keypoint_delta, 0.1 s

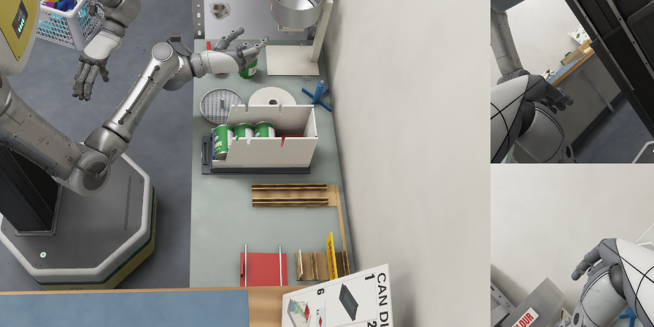R 66 961 919, 62 -1 78, 76 -24 -61, 43, tips 12 10 134, 17 91 135, 7 47 80, -11 44 71. L -363 1099 849, -17 89 -42, 33 45 83, 104, tips 9 10 133, 25 -112 135, 7 -113 135, -11 -113 131. Base. Camera 1188, 4 87 49, 100 -5 0

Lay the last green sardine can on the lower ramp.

R476543515506526495512544483t500500500i500500500m500500500r500500499 L500500500500500499500500499m500500500r500500500 B500500500
